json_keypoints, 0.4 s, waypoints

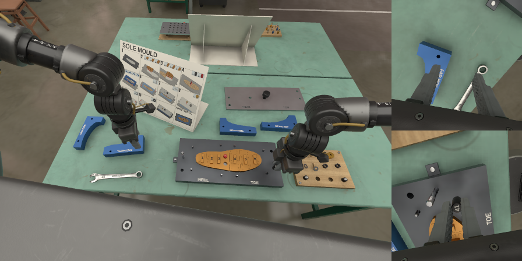R 395 -255 887, 0 0 -100, -100 -10 0, 14. L 391 272 948, 0 0 -100, -92 -40 0, 48. Base. Head 9 59. Camera 118 11 1516, 52 8 -85, 15 -99 0
{"right": {"points": [394.9, -254.7, 1006.5, 411.9, -253.4, 886.5, 377.9, -256.8, 886.5]}, "left": {"points": [391.4, 272.6, 1068.2, 360.1, 258.9, 948.2, 422.8, 285.9, 948.1]}, "base": [0.0, 0.0, 0.000], "head": [0.155, 1.021]}

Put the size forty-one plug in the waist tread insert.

{"right": {"points": [392.2, -105.0, 1008.1, 402.5, -104.1, 888.1, 382.4, -106.1, 888.1]}, "left": {"points": [391.2, 272.6, 1068.2, 359.9, 259.0, 948.2, 422.6, 286.1, 948.2]}, "head": [0.154, 1.021]}
